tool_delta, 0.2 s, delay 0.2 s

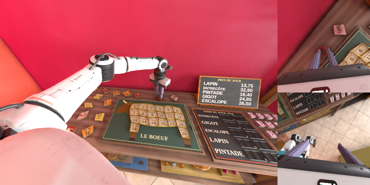R 465 199 -96, 0 100 0, 81 0 -59, 128. L 148 440 528, 13 99 12, 67 0 -74, 28. Base. Head 36 38. Camera 468, 0 62 79, 100 0 0

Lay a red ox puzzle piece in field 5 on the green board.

L501500494500500500473 B500500500 E499500
